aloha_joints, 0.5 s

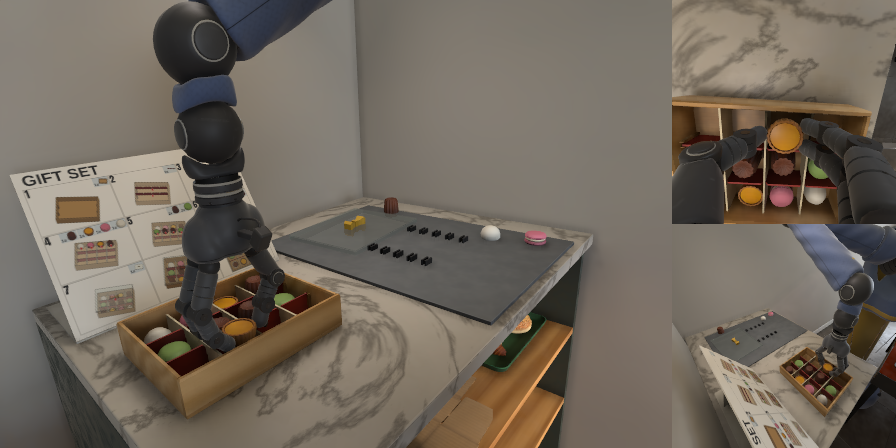R joints 26 112 -53 132 -60 -1 84, 351 -638 925, 0 0 -100, 83 55 0, 41, tips 0 -33 177, 15 30 178, -15 31 178. Torso joints 728. Base. Camera 308 -107 1225, -18 -94 -30, -98 21 -6
[0.462, 1.950, -0.917, 2.299, -1.039, -0.021, 1.464, 0.27, 0.000, -0.033, 0.177, 0.015, 0.030, 0.178, -0.015, 0.031, 0.178, 0.728, 0.000, 0.000, 0.000]

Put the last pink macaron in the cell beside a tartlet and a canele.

[0.473, 1.975, -0.901, 2.311, -1.050, 0.006, 1.469, 0.51, 0.000, -0.051, 0.177, 0.015, 0.051, 0.178, -0.015, 0.050, 0.178, 0.728, 0.000, 0.000, 0.000]
